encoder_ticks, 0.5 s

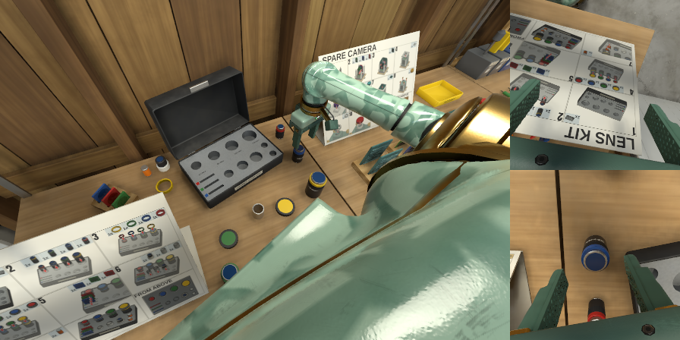R joints 1 58 -1 99 93 -112 48, 355 -489 916, 0 -1 -100, 6 100 -1, 60. L joints 79 62 -66 127 138 -130 93, 362 267 1127, 0 0 -100, 30 95 0, 110. Torso joints 420. Base. Head -42 55. Camera 94 -48 1446, 43 -38 -82, -67 -74 0
2062,2702,2038,3176,3112,777,2595,60,2948,2751,1301,3488,3623,566,3109,110,420,0,0,2048,1570,2673

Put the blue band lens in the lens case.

2098,2642,2002,3093,3026,827,2522,60,2949,2751,1299,3488,3625,564,3111,110,420,0,0,2048,1571,2673
